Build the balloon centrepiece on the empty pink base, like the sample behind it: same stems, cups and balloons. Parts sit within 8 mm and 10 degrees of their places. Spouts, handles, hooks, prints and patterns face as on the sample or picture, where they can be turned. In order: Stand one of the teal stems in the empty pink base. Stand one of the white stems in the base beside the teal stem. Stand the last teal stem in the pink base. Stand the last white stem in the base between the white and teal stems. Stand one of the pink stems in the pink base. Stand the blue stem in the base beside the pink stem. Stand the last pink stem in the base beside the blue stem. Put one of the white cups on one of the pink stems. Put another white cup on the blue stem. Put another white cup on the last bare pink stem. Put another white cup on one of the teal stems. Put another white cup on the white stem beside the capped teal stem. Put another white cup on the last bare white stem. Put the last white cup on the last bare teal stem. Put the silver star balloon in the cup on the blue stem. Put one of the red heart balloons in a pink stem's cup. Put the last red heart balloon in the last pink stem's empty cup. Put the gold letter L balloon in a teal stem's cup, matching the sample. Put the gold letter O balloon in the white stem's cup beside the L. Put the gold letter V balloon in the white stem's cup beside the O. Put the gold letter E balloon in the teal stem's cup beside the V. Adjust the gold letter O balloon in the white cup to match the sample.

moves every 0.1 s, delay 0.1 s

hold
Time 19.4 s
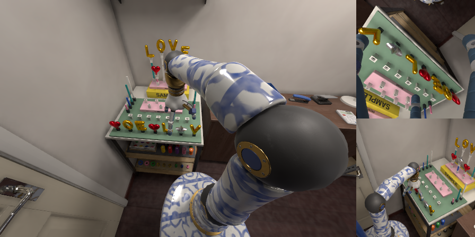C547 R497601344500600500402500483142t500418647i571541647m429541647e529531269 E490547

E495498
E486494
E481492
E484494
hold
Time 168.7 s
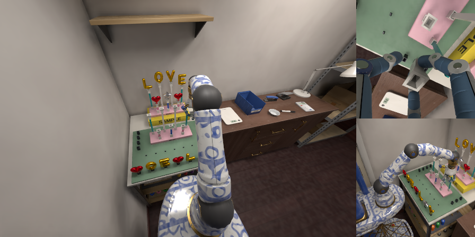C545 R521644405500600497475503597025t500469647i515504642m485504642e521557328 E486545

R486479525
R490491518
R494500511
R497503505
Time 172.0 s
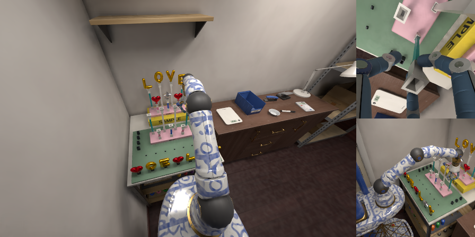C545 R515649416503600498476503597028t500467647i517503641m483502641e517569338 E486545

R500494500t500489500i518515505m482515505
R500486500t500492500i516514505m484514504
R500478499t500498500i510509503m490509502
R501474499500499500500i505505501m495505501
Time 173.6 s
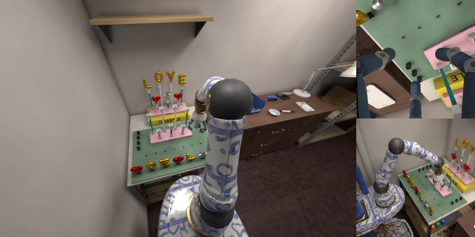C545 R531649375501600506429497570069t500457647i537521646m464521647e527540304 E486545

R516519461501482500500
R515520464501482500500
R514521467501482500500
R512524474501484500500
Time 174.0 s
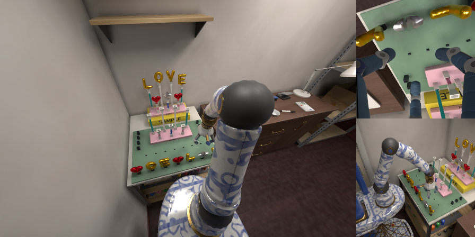C545 R538658358499600509412495548069t500457647i537521646m464521647e531536296 E486545

R508525483501487500500
R504521492501491500500
R501515497500494500500
R500508499
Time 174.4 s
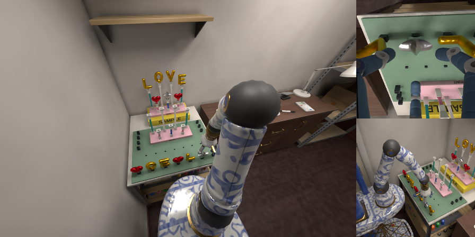C545 R541668349497599510405494529069t500457647i537521646m464521647e534538298 E486545

hold
hold
hold
R500507500t500505500i496498500m504498500
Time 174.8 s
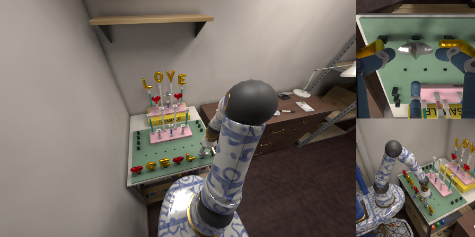C545 R541670349497599510404494527069t500457647i537521646m464521647e535538300 E486545

R499514500500501500500
R499522501t500505500i496498500m504497500
R499525501t500505500i496498500m504497500
R500523500t500505500i496498500m504497500
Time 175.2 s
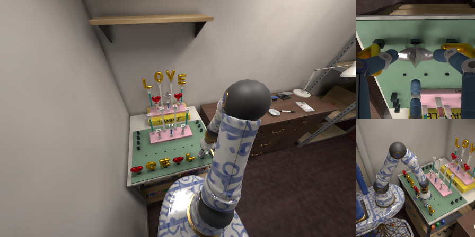C545 R541677349497599510404494528059t500463647i533519646m467519647e536541305 E486545

R501519500t500505500i496498500m504498500
R500514500t500505500i496498500m504498500
R500510500t500505500i496498500m504498500
R500505500t500505500i496498500m504498500
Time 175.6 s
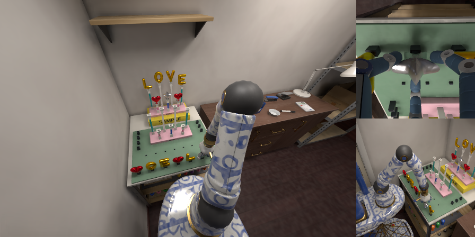C545 R541685349497599510404494528048t500469647i528516646m472516647e539546313 E486545

Rt500505500i496498500m504498500
Rt500505500i496498500m504498500
Rt500505500i496498500m504498500
Rt500501500i496497500m504498500
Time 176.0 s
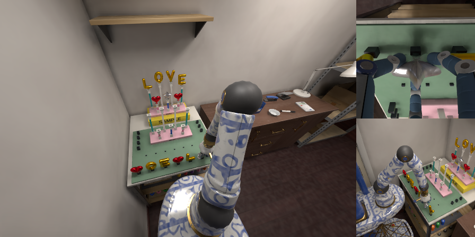C545 R541686349497599510404494528038t500474647i525514646m476514647e539547315 E486545

Ri501500500m504498500
Rt500505498i496497498m504498498
Rt500511496i489494495m510494495
Rt500513495i485492494m513492494
hold
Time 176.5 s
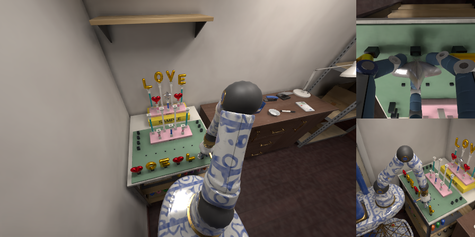C545 R541686349497599510404494528033t500477647i523513646m479512646e539547315 E486545

Ri488494495m513492494
hold
R500499500
R500492500
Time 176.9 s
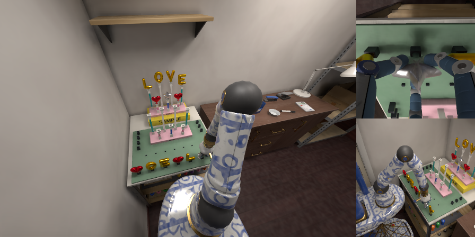C545 R541686349497599510404494528030t500479646i520511646m479512646e539547315 E486545

R499484500
R495477503501500500500
R489474508t500508497i490496496m512491494
R479473516501500500500i491500497m513490493
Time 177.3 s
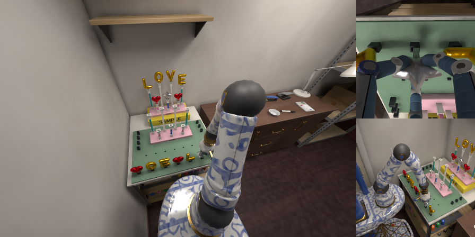C545 R540680350497599511404494528027t500481645i519509644m479513646e537543309 E486545

R471475523502500501500
R466476526502500501500e479496492
R465476527502500501500
R464476527
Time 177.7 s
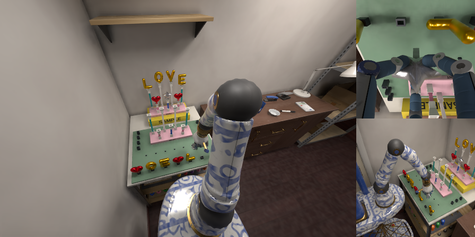C545 R529668359497599513404493528027t500481645i518509644m479512646e529540303 E486545

R465476527502500501500t500508497i490500497m514490493
R465477528503500501500t500507497i491501497m513490493
R465477527t500508497i490500497m514490493
R465477527502499501500t500507497i491500497m513490493
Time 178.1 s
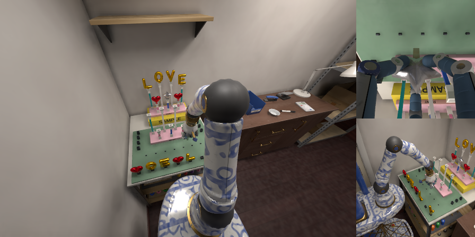C545 R513658371496599516404492527027t500481645i518510645m479512646e522539302 E486545

R465476528503499501500m514490493
R465476527
R466478526502500501500i492500498
R471482523502500501500
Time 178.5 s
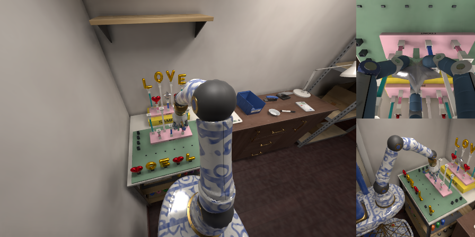C545 R498647383495598519404490526027t500481645i518511645m479512646e517541305 E486545

R476487519502500501500m515490492
R483495513502500501500
R490501507
R496503503
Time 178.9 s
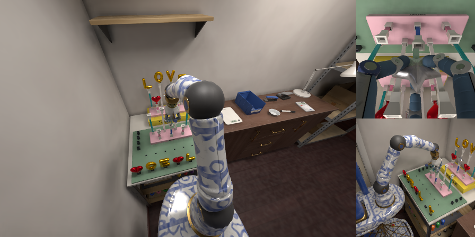C545 R487642392494598521404489526027t500481645i518511645m479512646e513544309 E486545

R499501501
hold
R500500500501500500500
Rt499506498i492501498m516489492
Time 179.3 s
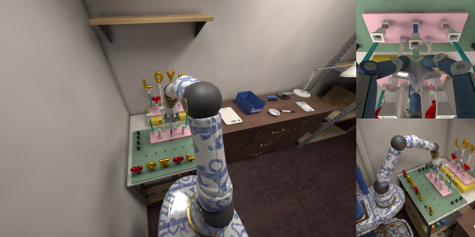C545 R486643392494598521404488526027t500481645i518511645m479512646e513544310 E486545

hold
hold
R501501500498498500500
R501503501496496500500
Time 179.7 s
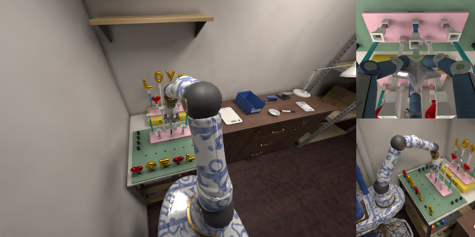C545 R486643392494597522404488526027t500481646i518511645m479511646e513544310 E486545

R501506501497497500500t499506497i493501497m517489491
R500508500498499500500
R500508499500500500500
R501508498502500500500
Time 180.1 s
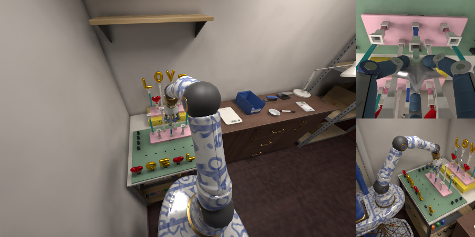C545 R486645392493598517403490523027t500481645i518511645m479511646e513546312 E486545

R501510498502500501500
R500511498502500501500
R500512499t499506498i493502498
R500512499t499507497i491501497m518489490
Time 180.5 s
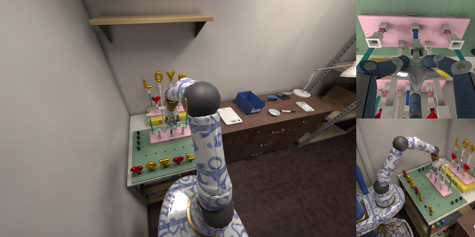C545 R486649392493598520403488523026t500481645i518511645m479511646e513546313 E486545

R500508500t499509497i489500497m519488490
Rt499510495i487499495m520488489
Rt499510496m518488490
Rt499509496
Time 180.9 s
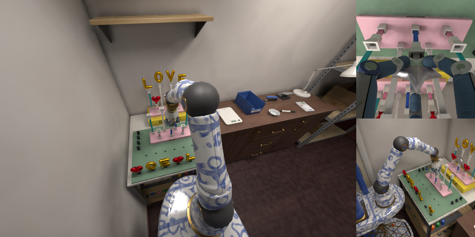C545 R486652392493598521403488522026t500482645i517511645m479511645e512547314 E486545

R500503500t499509496
R500504500
R500505500
R500506499t499508496i489498496m519488490
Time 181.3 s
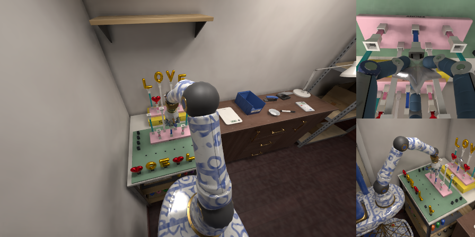C545 R486652392493597521403488522025t500482645i517512644m479511645e512547314 E486545

Rt499508496
R500505500t499508497
Rt499508497m519489490
Rt499506498i492498497m515491493
R500504500t500502499i497499499m505497498
R500503500t500499500i501500500m500500501
R500502500t500499500i501501500m499500500
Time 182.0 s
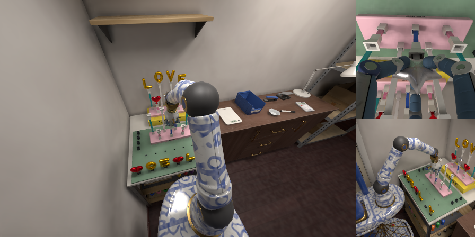C545 R486652392492597521403488522026t500482645i517512644m479512645e512547314 E486545

R500500500t500498500i501501500m499500500
R500499500t500498500i502502500m499500499
R500497500t500492500i506503500m497502499
R500492500t500484501i513506501m490507500
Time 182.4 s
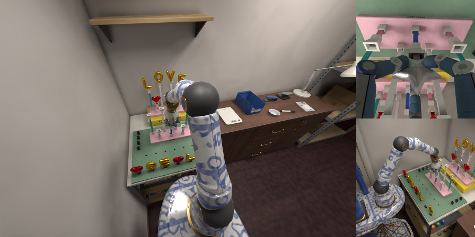C545 R486652392493598521403488523031t500480645i519513645m475513646e513547314 E486545

R500486499t500480502i516508502m485510501
R500478499t500484501i514507501m488508501
R500472500i508504501m495503501
R501471497
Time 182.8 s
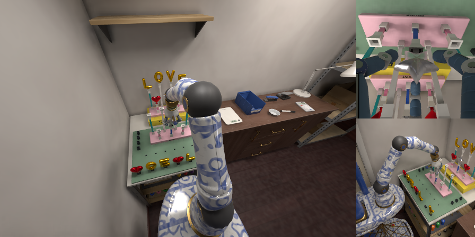C545 R486648392493598520403488523061t500462646i532519646m465520646e513545311 E486545

R502473492i502501500
R506485477499501499500i501500500
R510499462i501500500
R512510453
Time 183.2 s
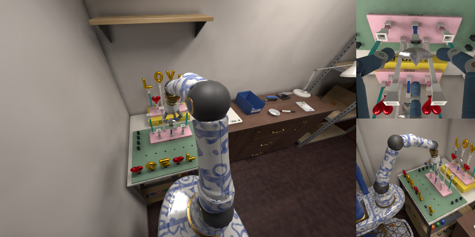C545 R487636387493598520403489523071t500456646i538522646m462522647e516541303 E486545

R512515451499501500500
R511520453498501499500
R511525455
R510529457498501499500
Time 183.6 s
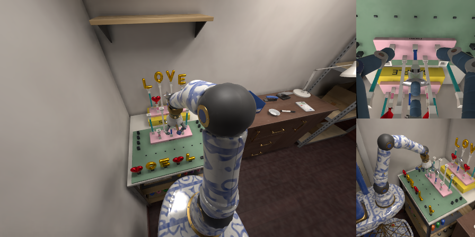C545 R492642366494598520404489525071t500456646i538522646m462522647e520535290 E486545

R510532459
R509535463
R508536466498501499500
R507534472
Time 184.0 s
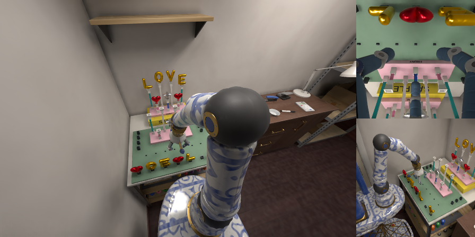C545 R497656348495598519404490526071t500456646i538522646m462522647e521534286 E486545

R505530479
R503523487
R501515494
R501507498
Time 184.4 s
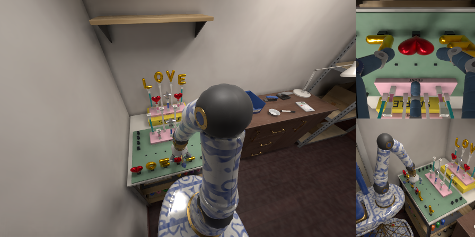C545 R499668339496598517404491526071t500456646i538522646m462522647e518536291 E486545

hold
hold
hold
hold
hold
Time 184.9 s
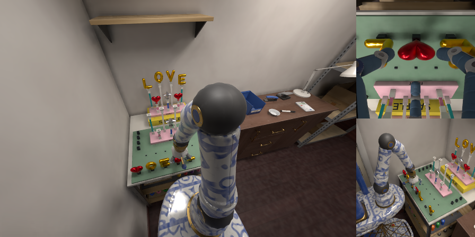C545 R499671338496598517404491527071t500456646i538522646m462522647e517536293 E486545

R499506501t500505500i496498500m505497500
R497513502500501500500
R498519502i496498500
R500522501t500504500i496498500m505497500
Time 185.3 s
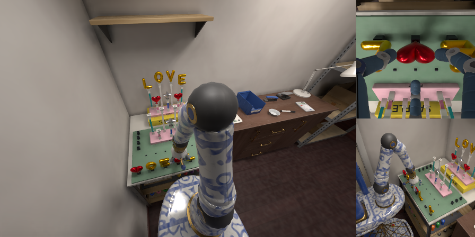C545 R498675339496598517404491527063t500460646i535520646m466519647e515538296 E486545

R500520500t500504500i496498500m505497500
R500515500t500504500i496498500m505497500
R500511499t500504500i496497500m505497500
R500509499t500504500i496497500m505497500
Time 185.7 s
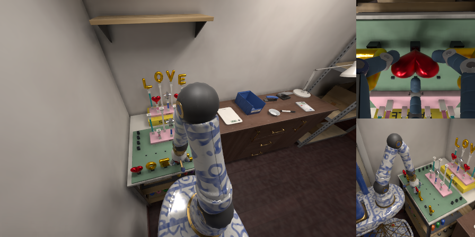C545 R499682339496598517404491527053t500465646i531518646m471516647e509542304 E486545

R500505500t500504500i496498500m505497500
Rt500504500i496498500m505497500
Rt500504500i496498500m505497500
Rt500504500i496498500m505497500
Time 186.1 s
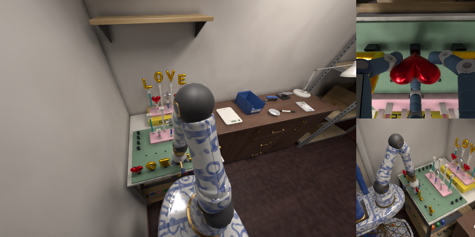C545 R499684339496598517404491527042t500470646i526515646m477513647e508544307 E486545

Rt500504500i496498500m501500499
Rt500504499i494496498m507496497
Rt500509496i487492494m515491492
Rt500511495i484491492m518489491
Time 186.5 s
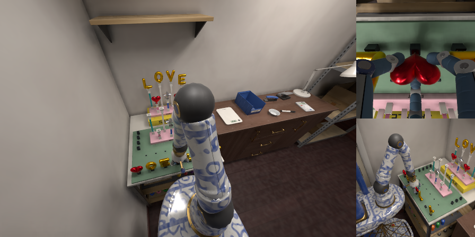C545 R499684339496598517404491527037t500473646i524513646m479512647e508544307 E486545

Rt500508497i488495495m514492494
Ri489497496
Ri490498497
hold
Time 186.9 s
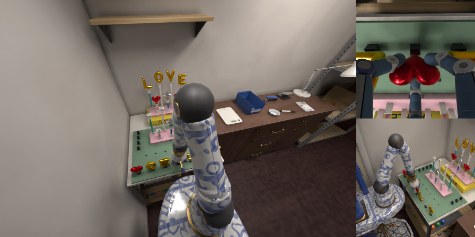C545 R499684339496598517404491527033t500474645i522511645m480511646e508544307 E486545

R500499500
R500492500
R500484500
R501475503
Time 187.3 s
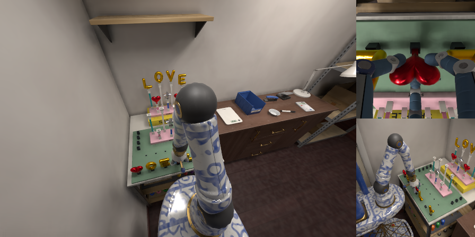C545 R499682339496598517404491527032t500475645i522512645m480511646e509543305 E486545

R502470509
R504469521501500500500t500507497i488497496m514492493
R505471533t500509497i487496495m516491492
R506475541501500500500t500510496i486496494m517491491
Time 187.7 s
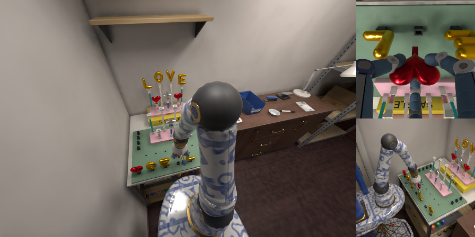C545 R500669345496598518404491527032t500475645i521512645m480511646e517537296 E486545

R507478545501500501500e505502507
R508480546
R508480546502500500500t500509497i487496495
R508481546t500510496i485495494m519489490
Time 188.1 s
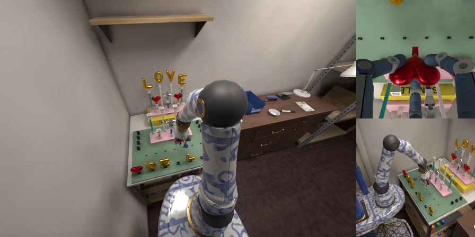C545 R503660365495598519404490527031t500476645i521512645m480511646e520538299 E486545

R508480546502500500500
R508481546
R507482544502500500500m519490490
R506485539
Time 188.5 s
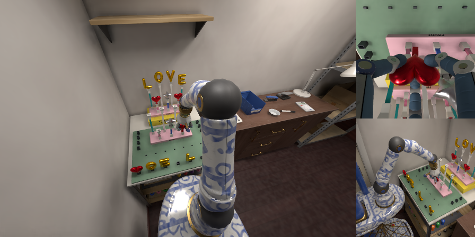C545 R506652385495598520404490527031t500476645i520512645m480510646e521541306 E486545

R505490532502500501500
R504497521
R502503512
R500503505
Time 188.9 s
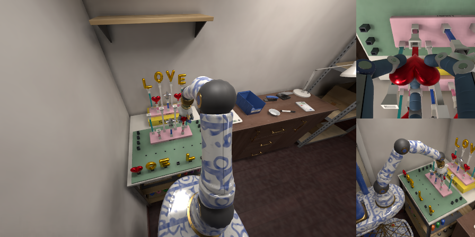C545 R508649397494597522404488527031t500476645i520512645m480511646e522545313 E486545

hold
R500499500501500500500
hold
R500500500
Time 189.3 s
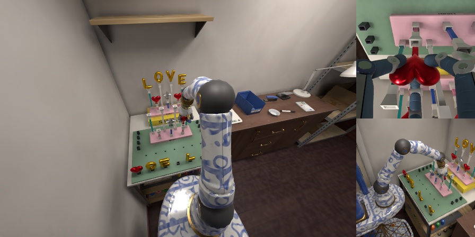C545 R508649398494597522404488527031t500476645i520512645m480511646e522546314 E486545

R499502500499500498500
R498504500497500497500
R498507501
R500509500499500499500
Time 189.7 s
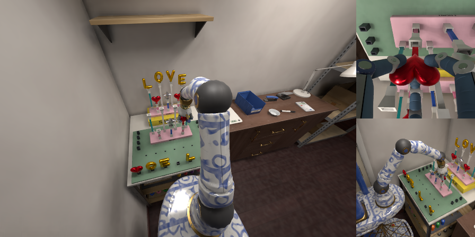C545 R508650398497598520404491527031t500476645i520512645m480511646e521546315 E486545

R501508499
R500508498502499500500
R500510498
R500511498502500500500
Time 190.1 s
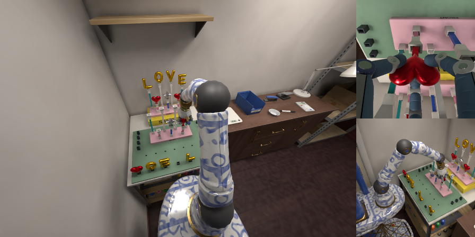C545 R508654397497598521404492526031t500476645i520512645m480511646e521548317 E486545

R500511499
R500511500
R500508500
hold
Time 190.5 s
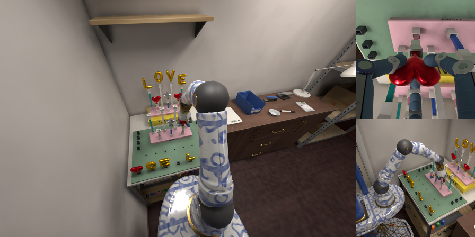C545 R508658397497597523404491526030t500476644i520512644m480510646e520548318 E486545

Rt499509497i487496496m519491491
hold
R500503500499500500500t499507498i490497497m515493494
R500502500t500502499i497499499m505497498
R500501500t500499500i500500499m499500500
R500500500t500498500i501501500
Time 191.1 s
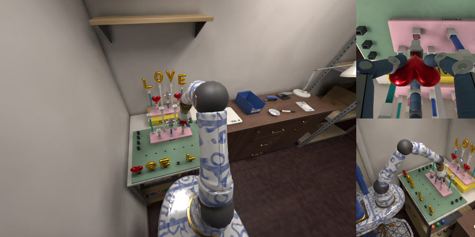C545 R508658397497597523404491526031t500476645i520512645m479511646e520548318 E486545

R500499500t500498500i501501500m499500500
R500497500t500498500i502502500m499500500
R500493500t500494500i505504500m495503499
R500485500t500485501i513508501m487508500
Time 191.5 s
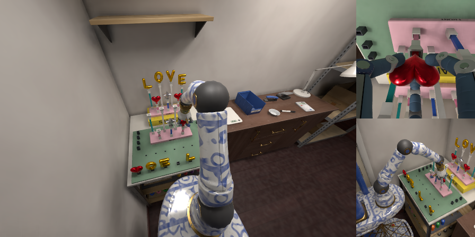C545 R508657397497597522404491526037t500473645i522513645m477512646e520548318 E486545

R500478499t500482501i515509501m485510500
R500473499t500489501i511506501m489507500
R499473495
R497482480m498501500
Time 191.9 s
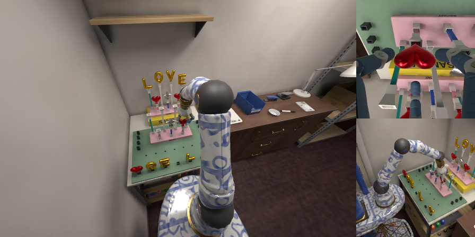C545 R508648397497597522404491526070t500456646i536521646m463521646e521545314 E486545

R494493463499500500500
R489501454
R484507452499500500500i501500500
R479510454498500500500
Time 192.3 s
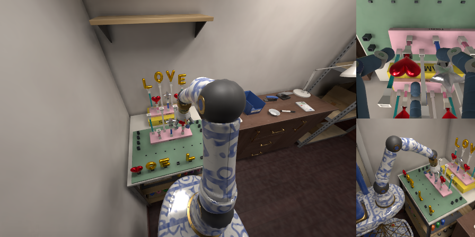C545 R504645381497597522404491526071t500456646i537522646m462522646e521539302 E486545

R475510456
R470511458
R467512460498500500500
R465512464
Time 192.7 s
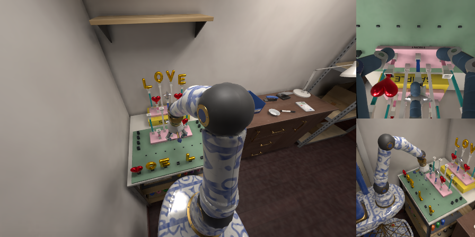C545 R492650362497598521404491526072t500456646i538522646m462522646e519536292 E486545

R463512466
R461513468499500501500
R459513469
R458513471
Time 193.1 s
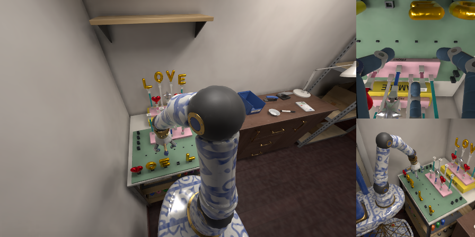C545 R476655347497598520404492527072t500456646i538522646m462522646e514536289 E486545

R457514472499500501500
R457514474498500501500
R457513475
R457513475
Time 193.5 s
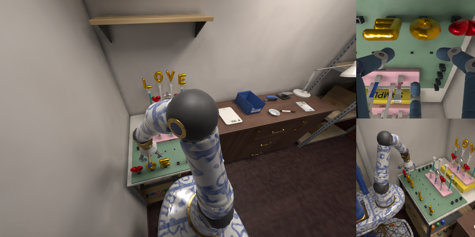C545 R457661335497598518404492527072t500456646i538522646m462522646e505538291 E486545

R458513475
R463513479
R470513483499500501500
R481512489
